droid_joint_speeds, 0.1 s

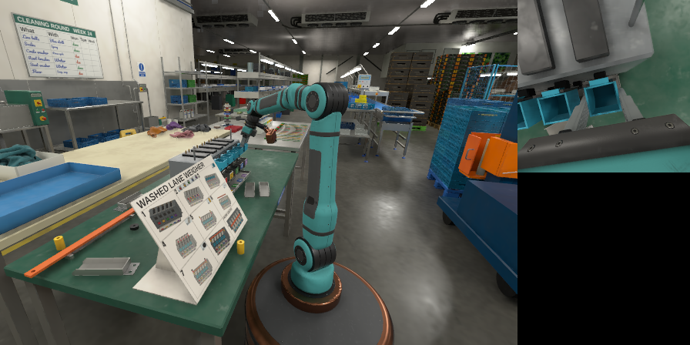R joints -13 -2 105 16 64 126, 657 192 183, 17 29 -94, 88 -48 1, 49. Base. Camera -708 437 531, 91 -23 -34, -24 -97 2

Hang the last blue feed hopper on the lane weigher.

[-0.01, 0.00, -0.01, -0.01, 0.02, 0.02, 0.35, 0.000, 0.000, 0.00]
